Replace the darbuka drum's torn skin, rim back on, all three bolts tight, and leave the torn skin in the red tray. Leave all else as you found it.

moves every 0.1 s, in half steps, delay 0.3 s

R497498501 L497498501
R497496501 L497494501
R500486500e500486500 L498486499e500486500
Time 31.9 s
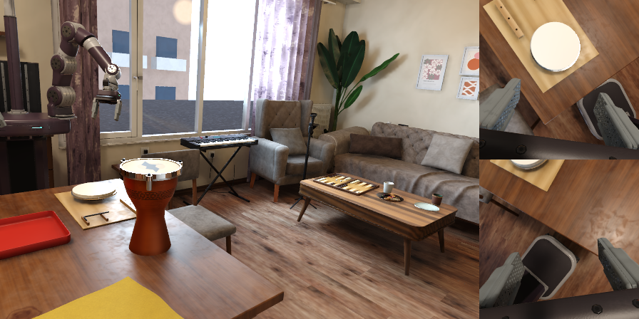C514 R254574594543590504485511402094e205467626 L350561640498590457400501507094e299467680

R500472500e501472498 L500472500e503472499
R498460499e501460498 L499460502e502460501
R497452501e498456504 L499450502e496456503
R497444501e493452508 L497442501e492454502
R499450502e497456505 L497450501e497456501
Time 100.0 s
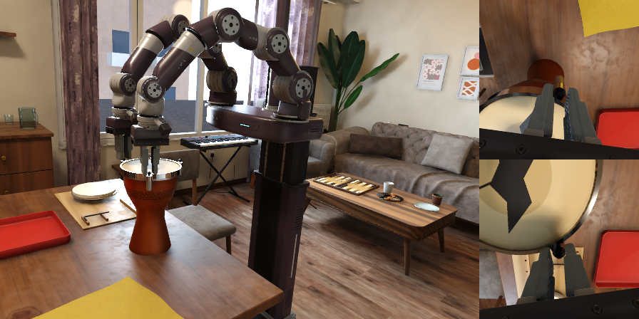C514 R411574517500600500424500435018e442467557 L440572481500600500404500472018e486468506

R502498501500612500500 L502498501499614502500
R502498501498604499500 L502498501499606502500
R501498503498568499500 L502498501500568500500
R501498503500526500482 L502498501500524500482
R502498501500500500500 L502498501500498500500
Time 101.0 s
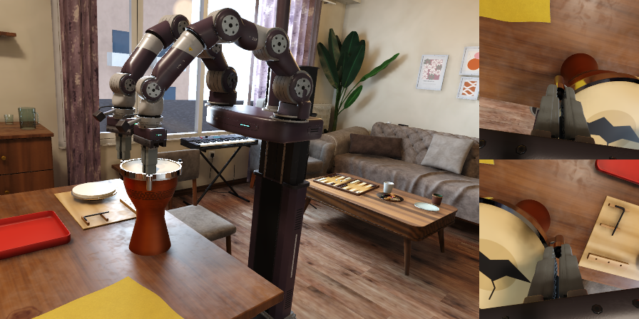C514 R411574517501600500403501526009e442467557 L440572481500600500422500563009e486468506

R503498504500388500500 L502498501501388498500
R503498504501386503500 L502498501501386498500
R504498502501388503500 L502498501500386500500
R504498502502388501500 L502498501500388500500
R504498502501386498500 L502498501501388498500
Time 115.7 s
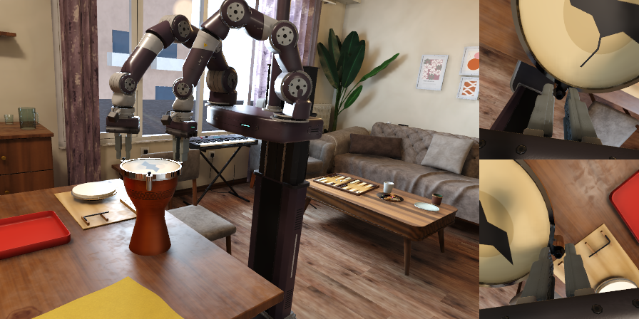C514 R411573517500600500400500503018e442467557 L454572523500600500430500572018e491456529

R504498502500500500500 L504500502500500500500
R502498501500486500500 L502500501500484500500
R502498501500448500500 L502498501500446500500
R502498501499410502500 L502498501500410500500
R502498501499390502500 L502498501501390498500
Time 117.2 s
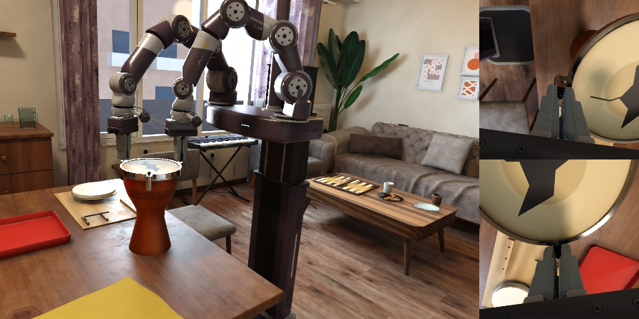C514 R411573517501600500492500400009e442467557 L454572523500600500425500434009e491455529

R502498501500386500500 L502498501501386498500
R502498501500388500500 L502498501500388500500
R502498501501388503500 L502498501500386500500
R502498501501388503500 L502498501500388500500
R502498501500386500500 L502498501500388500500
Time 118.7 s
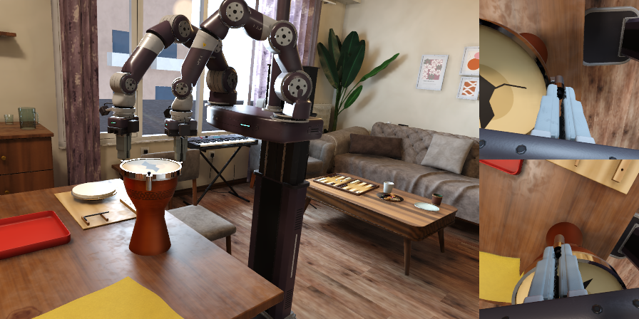C514 R411573517500600500511500599008e442467557 L454572523500600501577499564009e491456529

R502498501499434502500 L502498501500434500500
L502498501501474498500
R502498501500496500500
L502500501500500500500
hold
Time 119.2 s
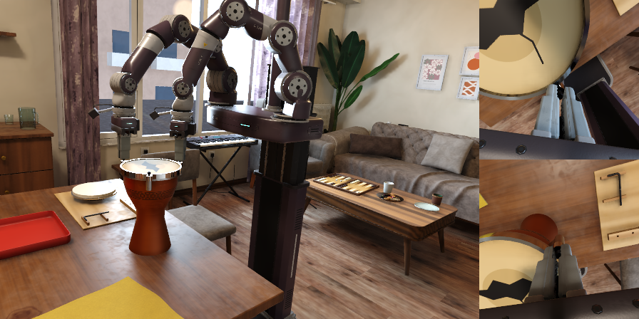C514 R411573517500600500436500577008e442467557 L454572523500600501507499600009e491455529

hold
hold
hold
R502498501500546500510 L502500501500546500510
R502498501500594500500 L502500501499594502509
R502498501500612500500 L502498501499614502500
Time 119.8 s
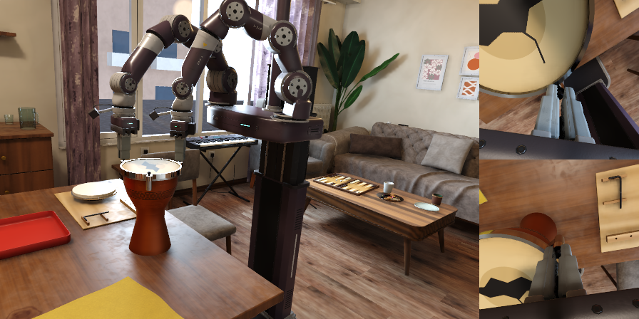C514 R411573517500600500435500576008e442467557 L454572523500600501506499600009e491455529

R502498501500612500500 L504498502500614500500
R502498501500614500500 L504498502500612500500
R502498501500614500500 L502498501500614500500
R502498501498614499500 L502498501500614500500
R502498501498612499500 L502498501502612501500
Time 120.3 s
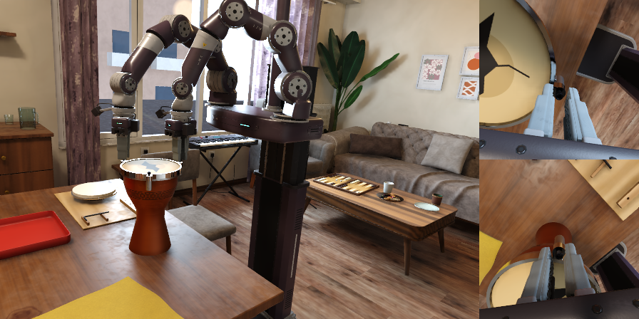C514 R411573517500600500514500599018e442467557 L454572523501600500579499561018e491456529

R504498502501614498500 L502498501502612501500
R504498502501614498500 L502498501499614502500
R502498501500614500500 L502498501499616502500
R502498501498614499500 L502498501500614500500
R502498501498614499500 L502498501500614500500
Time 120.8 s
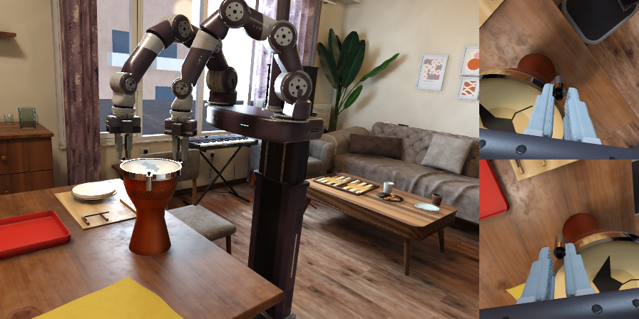C514 R411573517500600501593500537018e442467557 L454572523501600500593499463018e491455530

R502498501501614498500 L502500501500612500500
R502498501501614498500 L503500499499612502500
R503498499500612500500 L503498499499612502500
R503498499500614500500 L502498501500614500500
R502498501498612499500 L502498501500614500500
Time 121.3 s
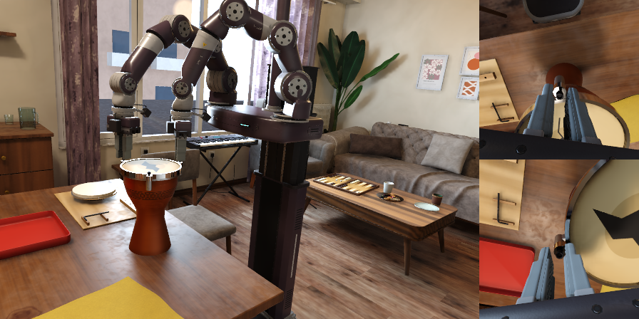C514 R411573517500600501579500438018e442467557 L454572523500600499515499401018e491456530

R502498501498614499500 L502498501499614502500
R502498501500614500500 L502498501499614502500
R502498501500612500500 L502498501500612500500
R502496501500612500500 L502498501500612500500
R502496501500612500500 L502500501499612502500
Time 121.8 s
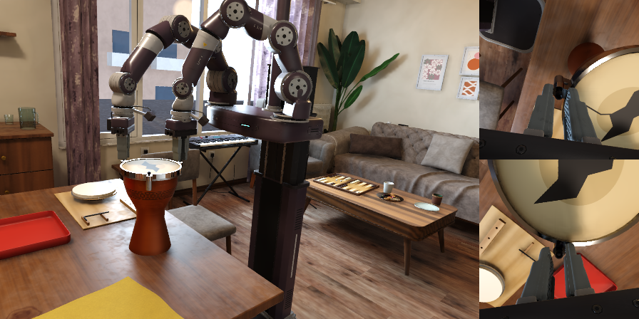C514 R411573517501600500486500401018e442467557 L454572523499600500421499438018e491455530

R502498501500614500500 L502500501499614502500
R502498501498614499500 L504498502500614500500
R502498501498614499500 L504498502500614500500
R502498501500614500500 L502498501501614503500
R504500502500604500500 L502498501501604503500
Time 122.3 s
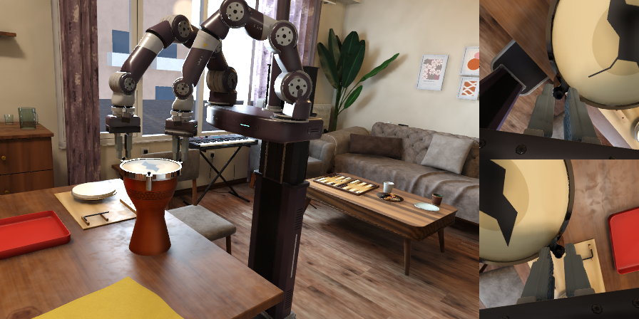C514 R411573517501600500407501462018e442467557 L454572523500600500407500536018e491455529

R504498500500566500500 L502498501500566500500
R502498501500524500482 L502500501500524500483
R502498501500500500500 L502500501500500500500
R502498501500486500500 L502498501500486500500
R502498501501448503500 L502498501500448500500
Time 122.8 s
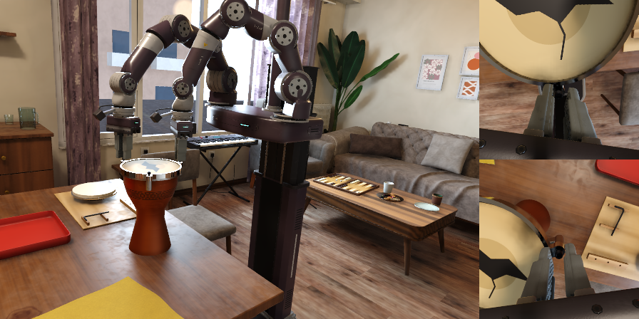C514 R411573517500600499409501542018e442467557 L454572523500600501463499593015e491456529

R502498501501408503500 L502498501500408500500
R502498501500390500500 L502498501500390500500
R502498501500388500500 L502498501500388500500
R502498501500388500500 L502498501501388498500
R502498501499388502500 L502498501501388498500
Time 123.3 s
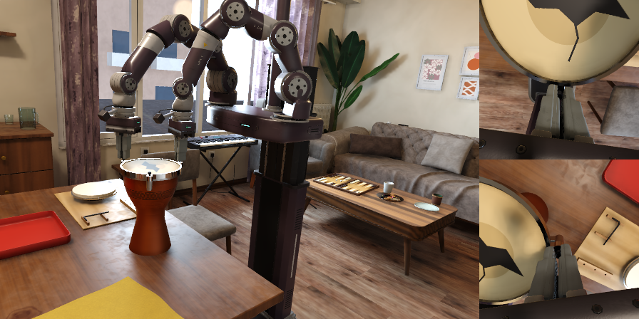C514 R411573517500600500400500497008e442467557 L454572523499600501426499567008e491455529

R502498501499388502500 L502498501500388500500
R502498501502386501500 L502498501498388499500
R502498501502386501500 L502498501501386498500
R502498501500388500500 L502498501501388498500
R502498501500388500500 L502498501500386500500
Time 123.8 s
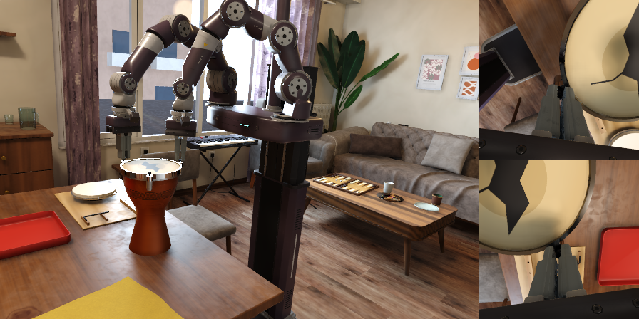C514 R411573517500600500452500412008e442467557 L454572523499600500405499470008e491455530

R501498503499388502500 L502498501500388500500
R502498501499388502500 L502498501500388500500
R502498501502388501500 L502498501500388500500
R502498501502386501500 L502498501500388500500
R502498501499386502500 L502498501500386500500
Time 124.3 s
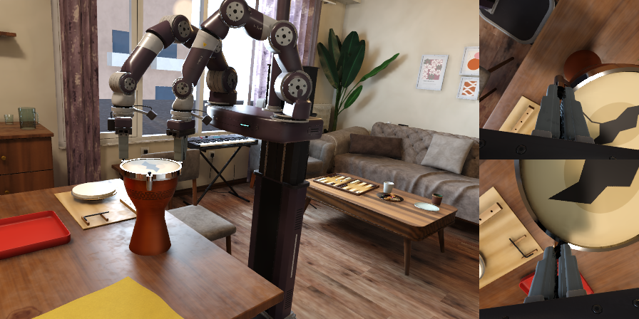C514 R411573517500600500551499414008e442467557 L454572523500600499477499403008e491455530

R502498501499388502500 L502498501501388498500
R502498501501388503500 L502498501501386498500
R502498501502388501500 L502498501500388500500
R502498501500386500500 L504500502500386500500
R502498501499388502500 L504500502500388500500
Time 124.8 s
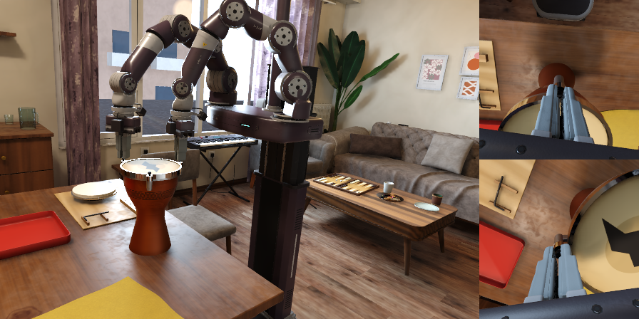C514 R411573517500600500600500500008e442467557 L454572523501600500572499431008e491455530

R502498501499388502500 L504500502500388500500
R502498501501388503500 L503498499500388500500
R502498501501386503500 L503498499500386500500
R502498501500388500500 L502498501500388500500
R502498501500388500500 L502500501500388500500
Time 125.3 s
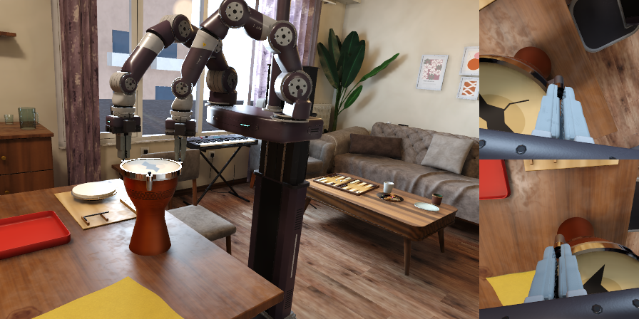C514 R411573517500600500551500586008e442467557 L454572523501600500596499527008e491455529

R502498501499388502500 L502500501500388500500
R502498501499394502500 L502498501501394498500
R502498501500434500500 L502498501500434500500
R502498501500476500500 L502498501498476499500
hold
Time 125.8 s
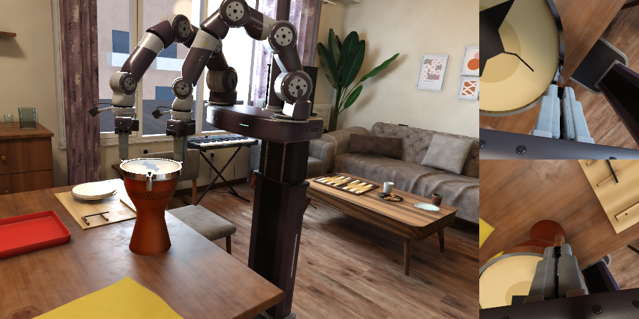C514 R411573517500600500452500588008e442467557 L454572523500600501526499597008e491455529

L502498501500500500500
L502500501
hold
hold
hold
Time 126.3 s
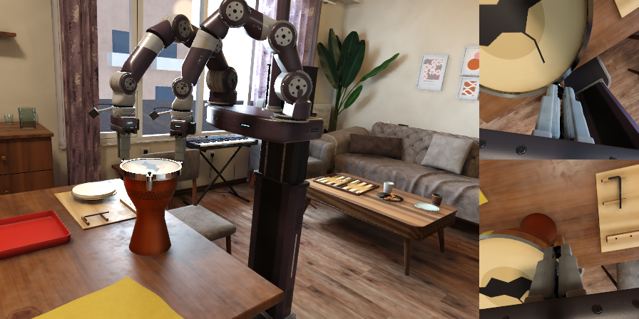C514 R411573517500600500436500577008e442467557 L454572523500600501506499600008e491455529

R502500501500500500510 L502498501500500500510
hold
R502498501
hold
R504494502500520500500 L504494502500524500500
R504490502500558500500 L502488501499568502500
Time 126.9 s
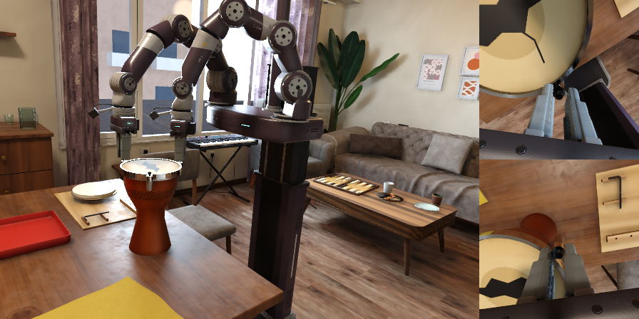C514 R411573517500600500436500577018e442467557 L454572523500600501506499600018e491455529

R502480501500584500500 L502482501499600502500
R502470501500594500500 L502480501500610500500
R501472503497574501500 L502484501500596500524
R501484507493540505500 L502492501499572502500
R498492517485518510500e507470520 L504498502495564504500e504500502
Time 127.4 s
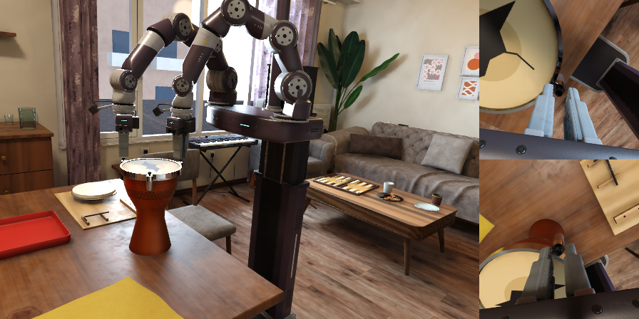C514 R411569517500600500483500599018e443464558 L454569523501600500563500577018e492453530

R497496526477512517500 L504498502493576505500
R495494534469514524500 L504498502490588506500
R495490543463518530500 L504500502488594505500
R493488546459520532500 L504500502489594503500
R493488546457520533500 L504500502487592502500
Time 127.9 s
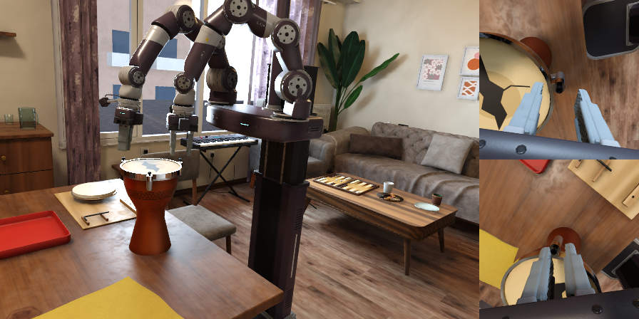C514 R410567522487598484507517598018e446456565 L454568523496600496599504516042e494452531

R488488546457522533500 L504500502486592501500
R487486548457522533500 L502500501484592500500
R492488548458518531500 L504500500482592499500
R501490544460512526500 L504500502480592498500
R515498536465500517528 L505498503479592497500
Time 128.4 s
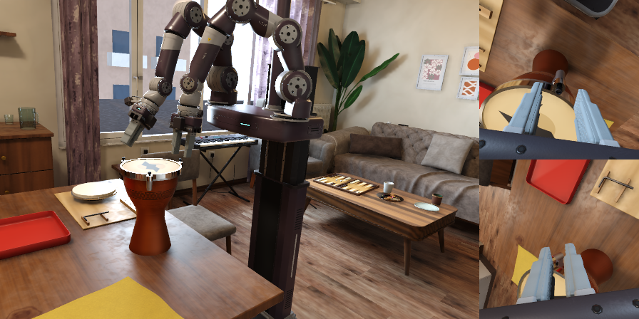C514 R407564534455577454514557581018e450454576 L455568524489599490575502434042e496451533

R530508524469486506500 L505498503478590495500
R543518513473472494500 L505500503476590494500
R555524503476462485500 L504500502476590494500
R564528499479454479500 L504500502475590491500
R568528501478450478500 L504500500474590490500
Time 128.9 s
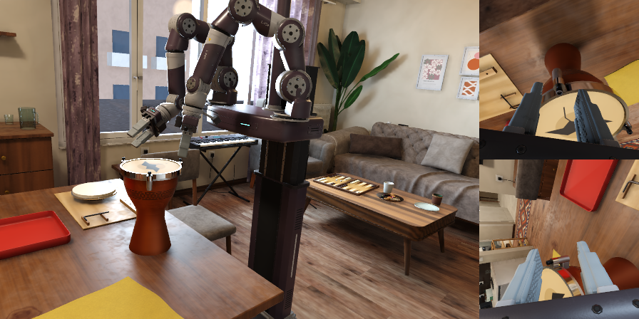C514 R413565542451554432505580560046e442464583 L455568524481597483501482402042e498451536

R564526504477452483500 L504498500475580491500
R559522505478458486500 L504498500481560494500
R546518503483466489500 L504498500489536496500
R531512501489476491500 L504500500495516497500
R516508500493486496500
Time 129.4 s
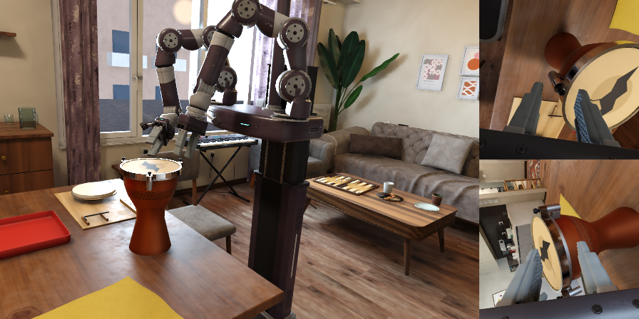C514 R429571542491543410499590543046e429477593 L455568524474594478434466433042e501452537

R507504499
R504500500500498500500
hold
hold
hold
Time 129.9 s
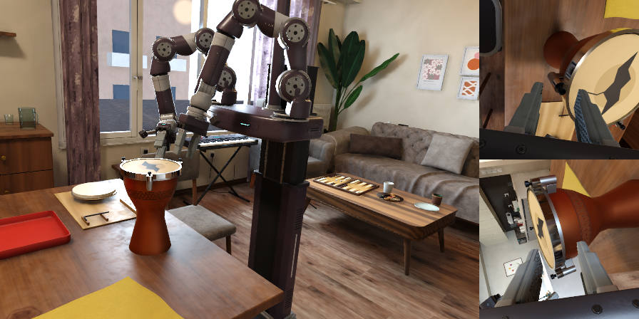C514 R434573543504537407499593537046e425483595 L455568524474594478428466439042e501452537

hold
hold
L504500497
hold
L503498499
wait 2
L499506497
L496514495
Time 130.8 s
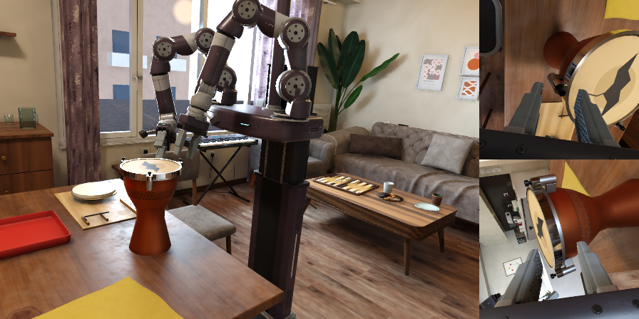C514 R434573543504537407499593537046e425482595 L455569524474594478429466439042e501452537

L494522494502498501500
L492524493503498499500
L494518494
L497512496
hold
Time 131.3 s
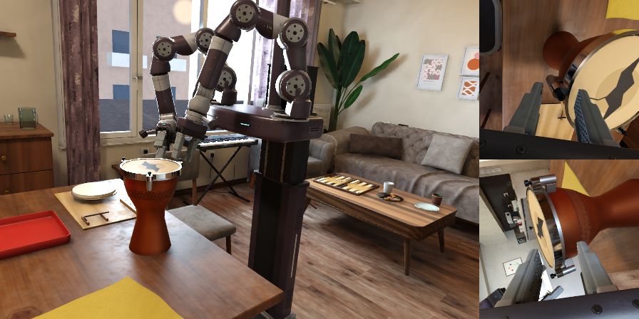C514 R434573543504537407499593537046e425482595 L453573523475594478429467438042e498456536

hold
hold
hold
L503498499500500500460
L503498499500500500460
